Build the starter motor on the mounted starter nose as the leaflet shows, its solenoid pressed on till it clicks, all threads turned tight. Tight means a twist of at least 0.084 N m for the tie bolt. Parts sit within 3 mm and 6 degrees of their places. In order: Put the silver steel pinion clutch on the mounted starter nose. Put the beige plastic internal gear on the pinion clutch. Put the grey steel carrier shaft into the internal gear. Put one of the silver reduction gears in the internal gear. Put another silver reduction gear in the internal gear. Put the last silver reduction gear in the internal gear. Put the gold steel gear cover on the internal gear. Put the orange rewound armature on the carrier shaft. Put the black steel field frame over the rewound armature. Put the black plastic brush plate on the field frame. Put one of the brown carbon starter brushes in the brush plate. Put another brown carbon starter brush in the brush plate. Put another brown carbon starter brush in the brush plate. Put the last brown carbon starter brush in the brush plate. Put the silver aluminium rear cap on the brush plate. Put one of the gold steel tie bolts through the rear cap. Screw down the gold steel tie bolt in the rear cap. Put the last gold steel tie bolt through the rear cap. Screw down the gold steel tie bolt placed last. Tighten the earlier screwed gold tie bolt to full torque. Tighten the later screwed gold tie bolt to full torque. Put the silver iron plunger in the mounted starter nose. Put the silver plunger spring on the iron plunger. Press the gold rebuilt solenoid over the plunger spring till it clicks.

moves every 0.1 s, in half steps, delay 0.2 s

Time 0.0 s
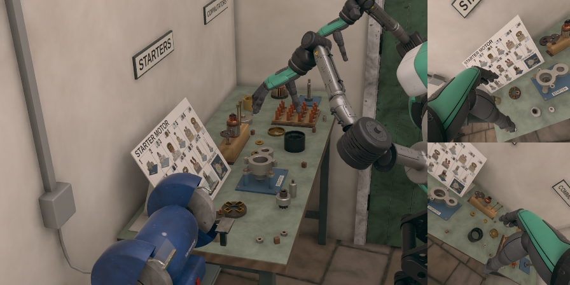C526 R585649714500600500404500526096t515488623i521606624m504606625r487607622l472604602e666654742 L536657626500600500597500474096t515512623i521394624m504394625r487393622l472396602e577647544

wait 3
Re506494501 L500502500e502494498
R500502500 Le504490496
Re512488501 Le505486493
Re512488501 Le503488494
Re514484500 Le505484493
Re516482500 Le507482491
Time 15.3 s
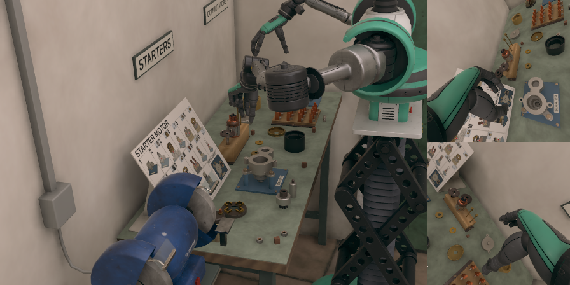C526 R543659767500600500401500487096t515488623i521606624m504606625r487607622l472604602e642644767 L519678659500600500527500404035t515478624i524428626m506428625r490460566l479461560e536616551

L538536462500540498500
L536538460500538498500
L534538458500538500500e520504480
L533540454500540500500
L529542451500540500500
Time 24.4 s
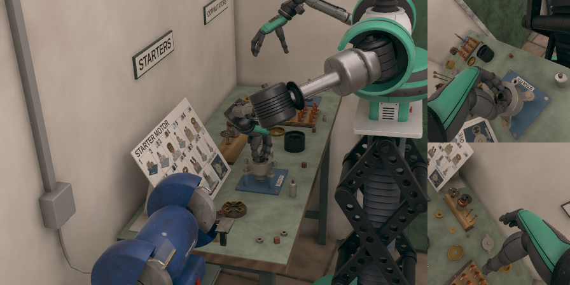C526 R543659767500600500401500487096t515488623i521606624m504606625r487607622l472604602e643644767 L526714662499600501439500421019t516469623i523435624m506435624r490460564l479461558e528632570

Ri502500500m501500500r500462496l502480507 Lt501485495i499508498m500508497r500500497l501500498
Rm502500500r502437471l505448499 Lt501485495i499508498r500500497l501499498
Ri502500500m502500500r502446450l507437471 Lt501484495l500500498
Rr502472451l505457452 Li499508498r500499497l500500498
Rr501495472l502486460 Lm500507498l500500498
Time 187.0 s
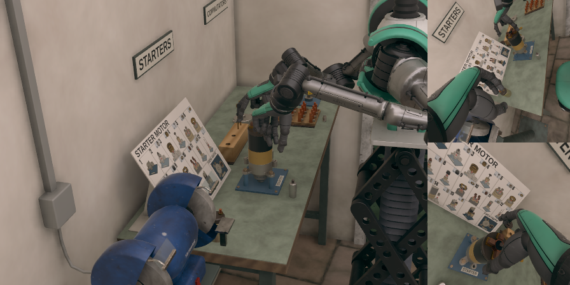C526 R523679657498600501406498535096t515488623i523606624m506606625r490541566l478539559e594669709 L530654562501600500538500407024t515473624i523433625m506434625r490459566l479461560e611621506

R498456520500502500500
R497448547500506500500m500495500
R496452575500508498500t500504501i500499500m500499500
R494466595500510498500t500513502i500494501m500495500r500500498l501500499
R495482605500510500500t500502500i500498500m500498500r500499500l501500500e528486555
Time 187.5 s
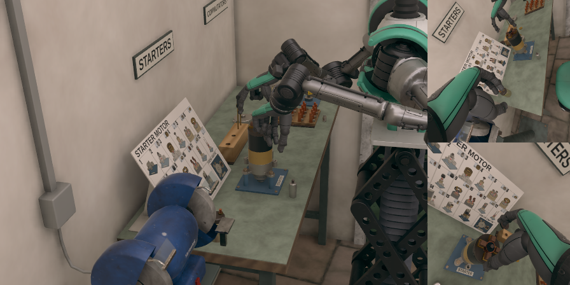C526 R523671664498600501407498538092t515493625i523600625m506601625r490541566l478539559e592666713 L530654562501600500538500407024t515473624i523433625m506434625r490459566l479461560e611621506

R494496609500512500500t500509501i500495501m500494500r500500499l500500499e538488558
R494504609500512500500t500493499i500503500m500501500r500500501l500500501
R493512607502512500500
R493518605502510500500r500500501
R493520605500510500500
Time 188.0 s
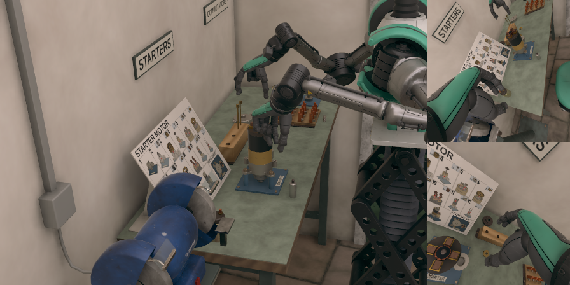C526 R521668692499600501412499547084t515499626i523597626m506597625r490540565l479539559e602664727 L530654563501600500538500407024t515473624i523433625m506434625r490459566l479461560e611620506

R495522605500512500500
R495526605500512500500
R493530603500510500500
R493532601500510500500
R495534601502512500500e529486523
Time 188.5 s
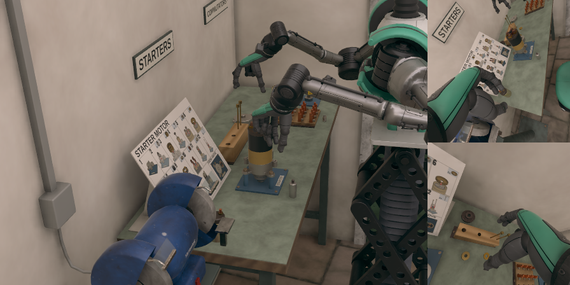C526 R520674720500600501417499555090t515494625i523599626m506599625r490540566l479539559e613662735 L530654563501600500538500407024t515473624i523433625m506434625r490459566l479461560e611620506

R495536601502512500500
R495540601500510500500
R495544599500510500500
R494546597500510500500
R494548595500510500500
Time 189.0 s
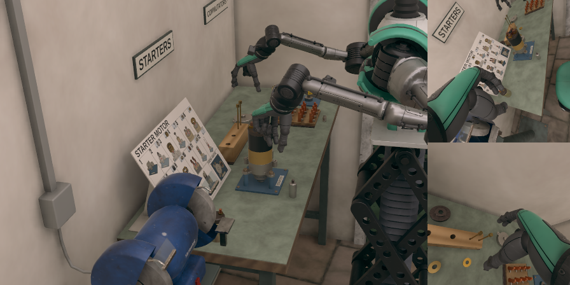C526 R518684747501600500422500563090t515494625i523599626m506599625r490540566l479539559e619659739 L530654562501600500538500407024t515473624i523433625m506434625r490459566l479461560e611620506

R494552593500510500500
R493556589502510502500
R495560587502510502500
R495568581502510500500
R494574575500508500500
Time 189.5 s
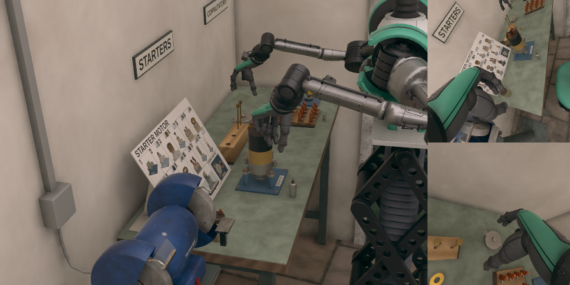C526 R517698772501600500428501570090t515494625i523599626m506599625r490540566l479539559e617659739 L530654563500600500538500407024t515473624i523433625m506434625r490459566l479461560e611620506

R494580561500506502500
R495582547502506502500
R497570525
R497550508
R498526498
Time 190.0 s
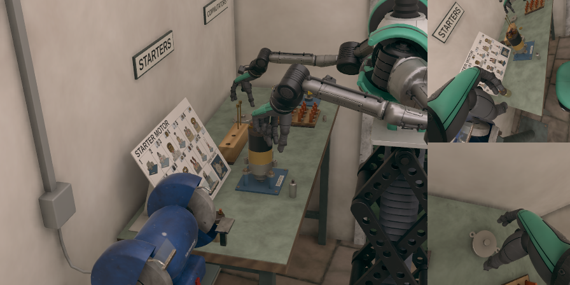C526 R516719789501600499433501574090t515494625i523599626m506599625r490540566l479539559e608659735 L530654563500600500538500407024t515473624i523433625m506434625r490459566l479461560e611620506

hold
hold
R500500500
R500502500
R500514500
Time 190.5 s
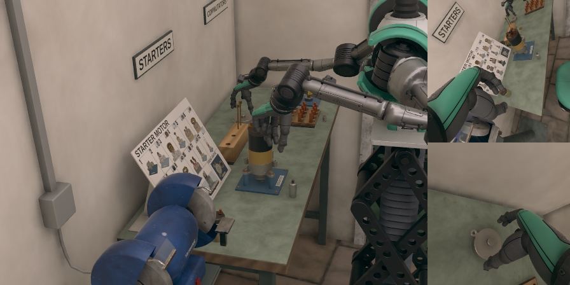C526 R516723789501600500433500574090t515494625i523599626m506599625r490540566l479539559e607660734 L530654562501600500538500407024t515473624i523433625m506434625r490459566l479461560e611620506

R500528502
R500538502
R500540500
R500532500
R500520500500500500500
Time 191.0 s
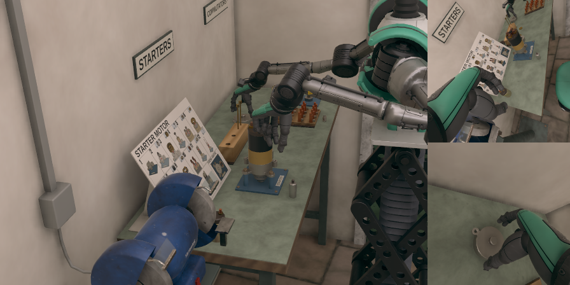C526 R516730789501600500433500574090t515494625i523599626m506599625r490540566l479539559e604660732 L530654562501600500538500407024t515473624i523433625m506434625r490459566l479461560e611620506

R500508500
hold
hold
R500500498t500503500i500496500m500495500
Rt500509500i500490500m500489500
Rt500509499i500490499m500488500
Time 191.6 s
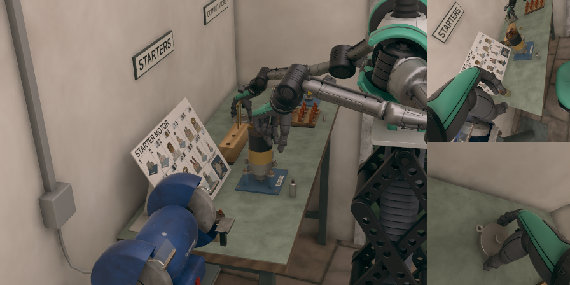C526 R516734789501600500433500574090t515494625i523599626m506599625r490540566l479539559e602660731 L530654562501600500538500407024t515473624i523433625m506434625r490459566l479461560e611620506

Rt500509499i500492499m500495500
Rt500498500i500502500
Rt501508502i500498501m500496500r500500499l500500499
Rt501519501i500493501m500491499r500500497l500500497
Rt501527499i499488500m500488498l501500497
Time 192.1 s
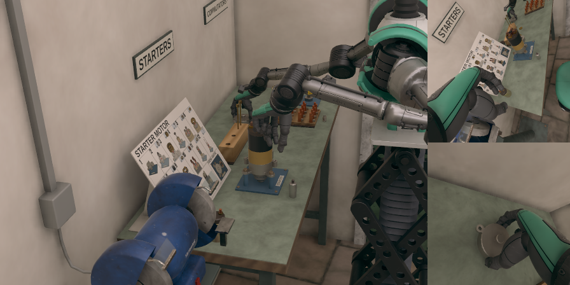C526 R516734789501600500433500574076t515500624i523591625m506590625r490540566l479539559e602660731 L530654563501600500538500407024t515473624i523433625m506434625r490459566l479461560e611620506

Rt501525499m500488498r500500497
Ri499487500m500486498r500500497l501501498
Rt501524499l500500498
Rr500500497l500500498
Rr500500497l500500498
hold
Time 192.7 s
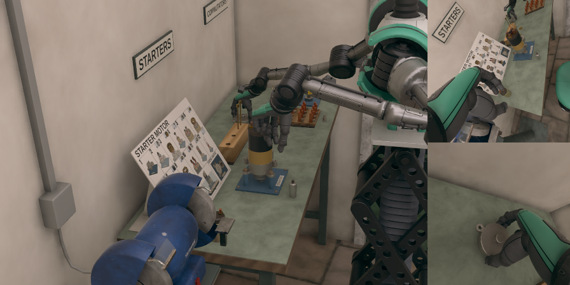C526 R516734789501600500433500574071t515504625i524589626m506589625r490540561l479540555e602660731 L530654563501600500538500407024t515473624i523433625m506434625r490459566l479461560e611620506

Rt500524498r500501497l500501498
hold
hold
Ri499488500r499501499l500501499
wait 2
R500474500r500502499
R500444498500498500500
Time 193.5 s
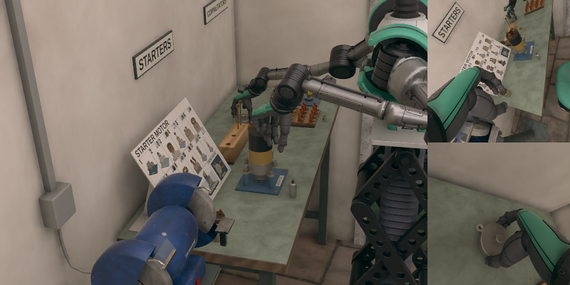C526 R516734789501600500433500574071t515503625i524589626m506589625r490542556l478542552e602660731 L530654563501600500538500407024t515473624i523433625m506434625r490459566l479461560e611620506

R501416492500496500500
R502402484500492500500e542490532
R501396474500486500500e542484534
R502398462498482500500
R503402449498476498500
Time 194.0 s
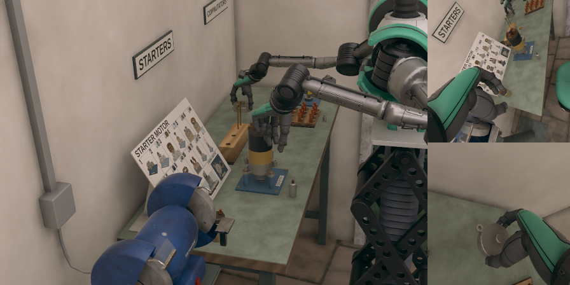C526 R516713786501600501429500570071t515503625i524589626m506589625r490543556l478542551e612659738 L530654563501600500538500407024t515473624i523433625m506434625r490459566l479461560e611620506

R506406439498470498500
R505414431500466500500
R506422425500462500500
R506434421498462498500
R506442421498462498500
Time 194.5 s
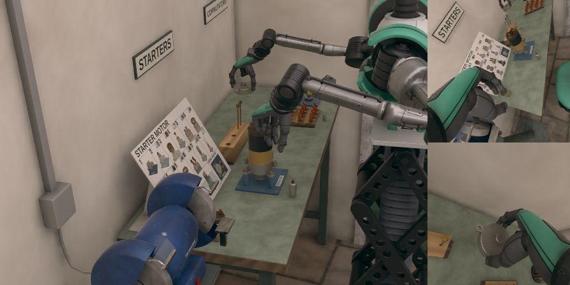C526 R517690770501600501413500549071t515503625i524589626m506589625r490543556l478542551e621655743 L530654563501600500538500407024t515473624i523433625m506434625r490459566l479461560e611621506

R506450421498462500500
R506454421498460500500
R506460421498460500500
R506464421498462500500
R506470421498462500500
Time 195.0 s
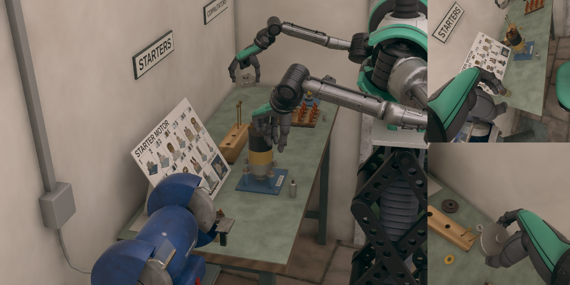C526 R519677749501600501401501516071t515503625i524589626m506589625r490543556l478542551e623653745 L530654563501600500538500407024t515473624i523433625m506434625r490459566l479461560e611621506

R506472421500462500500
R504474423500462500500
R504476423498462500500
R506480421498462498500
R506482421500462500500
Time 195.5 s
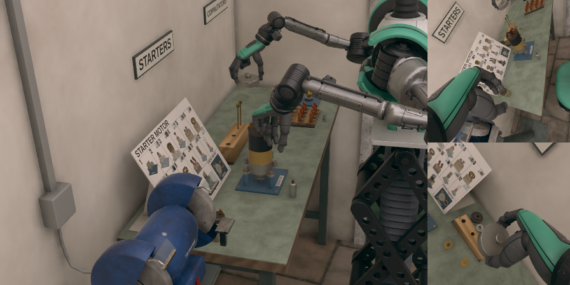C526 R520670728501600501402501481071t515503625i524589626m506589625r490543556l478542551e620653744 L530654563501600500538500407024t515473624i523433625m506434625r490459566l479461560e611621506

R506486423500462500500
R506488423498462500500
R506488423498462500500
R506490423500462500500
R508494423500464500500
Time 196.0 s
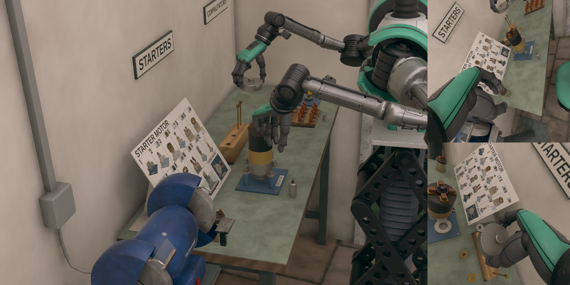C526 R521667707500600501414501448071t515503625i524589626m506589625r490543556l478542551e613654741 L530654563501600500538500407024t515473624i523433625m506434625r490459566l479461560e611621506

R506496421498464500500
R506498423500462498500
R506500423500462500500
R506504423500462500500
R506506423498462500500
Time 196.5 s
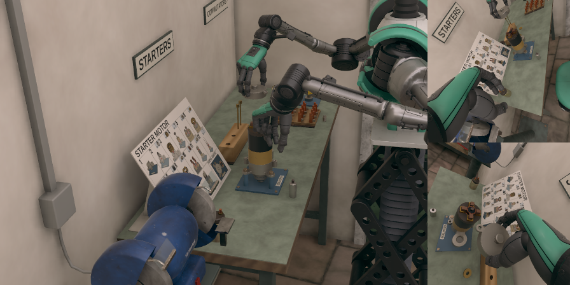C526 R523666687501600501437501422071t515503625i524589626m506589625r490543556l478542551e604655736 L530654562501600500538500407024t515473624i523433625m506434625r490459566l479461560e611621506

R506510423498464500500
R508516423500464500500
R507526431500468500500
R504534445500474500500
R503542470498484500500
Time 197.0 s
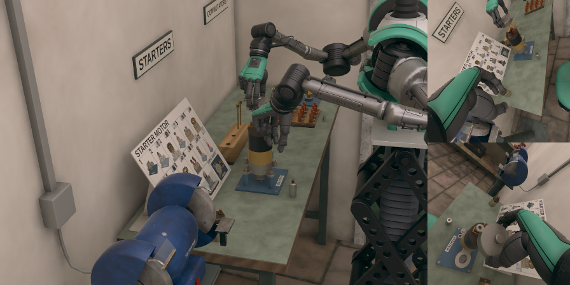C526 R525670666501600501466501406071t515503625i524589626m506589625r490543556l478542551e595657727 L530654562501600500538500407024t515473624i523433625m506434625r490459566l479461560e611621506

R501540490
R500524500
R500508502
hold
hold
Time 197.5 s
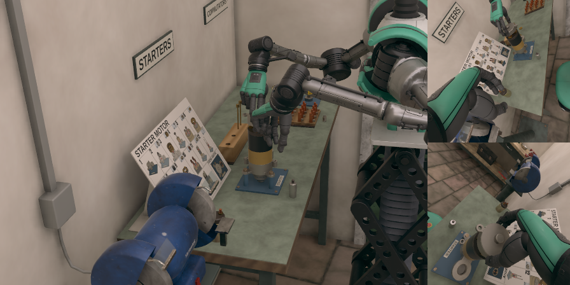C526 R525678662501600500473500404071t515503625i524589626m506589625r490543556l478542551e595660725 L530654563501600500538500407024t515473624i523433625m506434625r490459566l479461560e611621506

hold
hold
R502510500
R502524500498498498500
R500526500
R500518500
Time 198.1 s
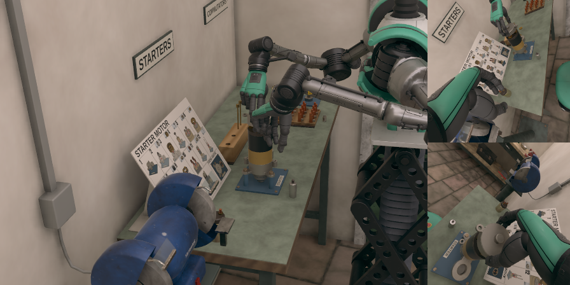C526 R525680662501600500473500404071t515503625i524589626m506589625r490543556l478542551e596661725 L530654562501600500538500407024t515473624i523433625m506434625r490459566l479461560e611621506

R500508500
hold
hold
R500500500t500513500i499494500m500493499
Rt500499500i500499500m500499500
Ri500501500m500501500
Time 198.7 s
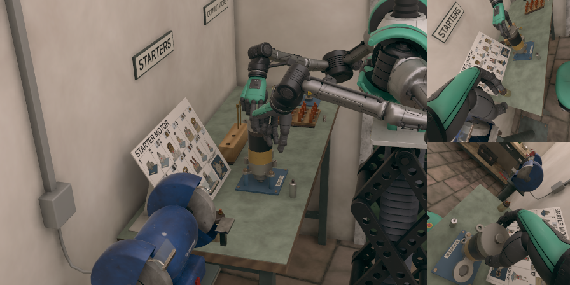C526 R525683662501600499474500403072t515502625i523590626m506589625r490543556l478542551e597662724 L530654562501600500538500407024t515473624i523433625m506434625r490459566l479461560e611621506

Rt500499500i500502500m500502500
Rt500499500i500503500m500503500
Rt500498500i500503500m500503500
Rt500498500
Ri500502500m500504500r500499502l500499502
Ri500502500m500503500r500498506l500499503
Rr500499504l500499503
Rr500497504l501498504
Rr500498504
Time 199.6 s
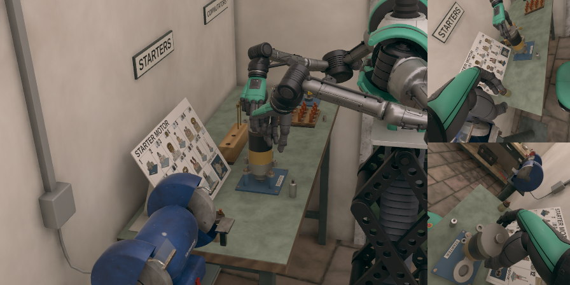C526 R525683662501600499474500403082t515498624i524595626m506596625r490541559l478541554e597662724 L530654562501600500538500407024t515473624i523433625m506434625r490459566l479461560e611621506

Rl501499503
R500492500
R500476500r500500502l500500502
R500464500
R500462500r500501501l500500502
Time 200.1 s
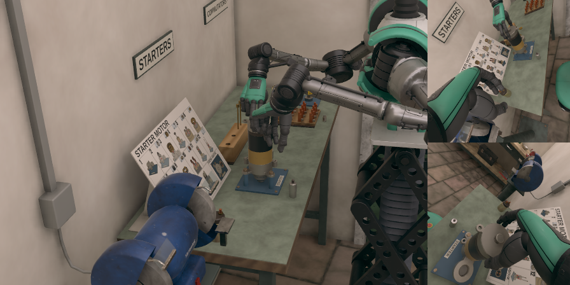C526 R525682662501600499474500403082t515498624i524595626m506596625r490539564l479539558e596661724 L530654562501600500538500407024t515473624i523433625m506434625r490459566l479461560e611621506

R500472500r500501501
R500486500
R502496500
hold
hold
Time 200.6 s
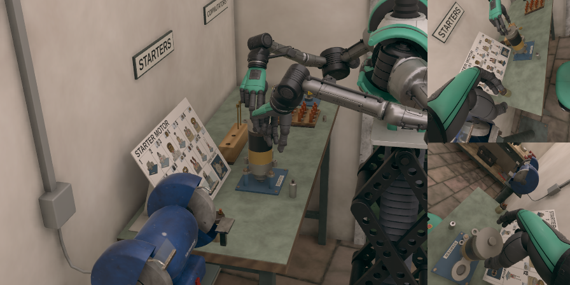C526 R525675662501600499474500403082t515498624i524595626m506596625r490540566l478539560e594659725 L530654562501600500538500407024t515473624i523433625m506434625r490459566l479461560e611621506

Rt500499500i499501500m500499500
Rt501497500i498504500m499486498
Rt501494499i495507499m499461482
Rt500492499i493508498m499454464
Rt500492499i494506498m501464458
Ri498504499m501485470
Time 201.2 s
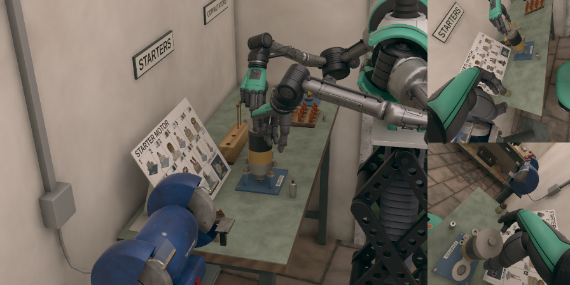C526 R525675662501600499474500403073t515493624i519602625m505559608r490540566l478539560e594659725 L530654562501600500538500407024t515473624i523433625m506434625r490459566l479461560e611621506

Ri498502500m501496487
Rm500498493
Rm500500495
Rm500500496
Rt500503501i500498501
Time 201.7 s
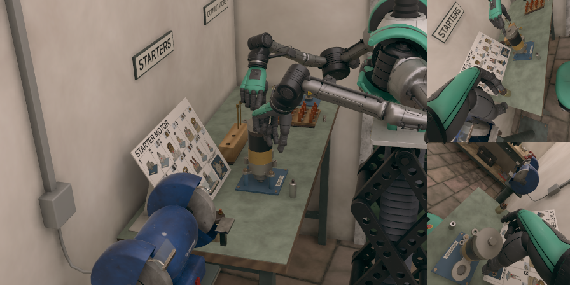C526 R525675662501600499474500403072t515488623i515606624m506543576r490540566l478539560e594659725 L530654562501600500538500407024t515473624i523433625m506434625r490459566l479461560e611621506

R499486506500502500500t500511502i500488502
R496464517t500516501i500482502
R491452543500508500500
R484456574502514500500t500510500i500490500
R482470598502516500500t500510500i500489500
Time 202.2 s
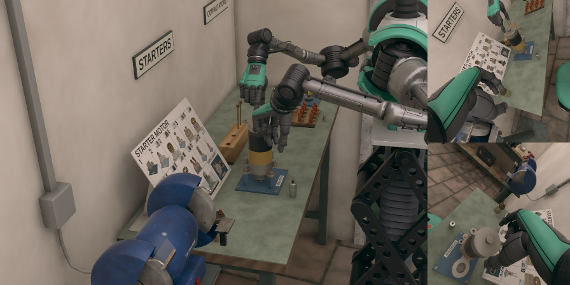C526 R524669666501600499471500404049t515502625i515589626m506544574r490540566l479539560e593657726 L530654562501600500538500407024t515473624i523433625m506434625r490459566l479461560e611621506

R479484609500518500500t500514500i500489500
R478500611500520500500i500489500
R478510611500520500500t500510500i500488500
R479516609502518500500t500509500i500488500
R479522607502518500500t500509500i500493500
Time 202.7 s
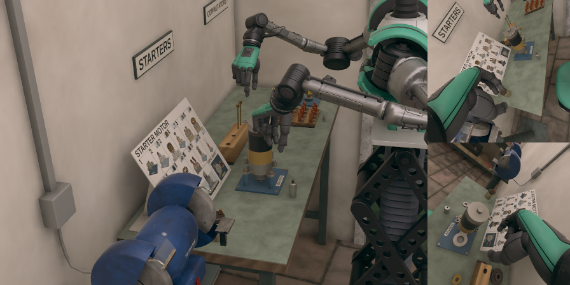C526 R519666694501600499455500410026t515518624i515574626m506544574r490540566l479539560e599652735 L530654563501600500538500407024t515473624i523433625m506434625r490459566l479461560e611621506

R477526607502518500500t500500499i500497499
R479532607502518500500t501516496i502481494m500500498r500500499l500500498
R479538603502518502500t500502500i500498500m501500500r499500500l501500500
R480546599502518502500t500502501m500500501r500500501
R482554592502516500500t500502500i500501500m500500501r500500501
